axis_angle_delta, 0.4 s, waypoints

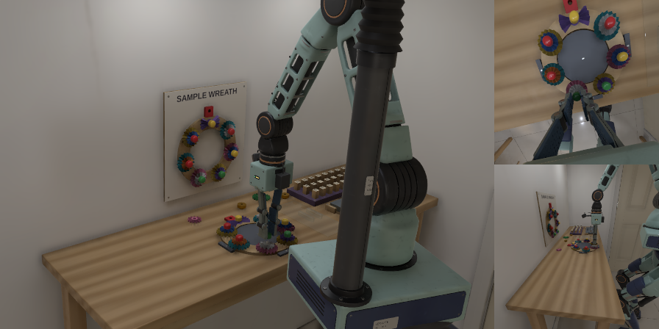R 376 93 848, -1 0 -100, 36 -93 0, 19. Base. Camera -780 593 1490, 88 -33 -35, -33 -94 5

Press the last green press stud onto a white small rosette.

position: 0.1 0.0 -1.3; gripper: 0.0
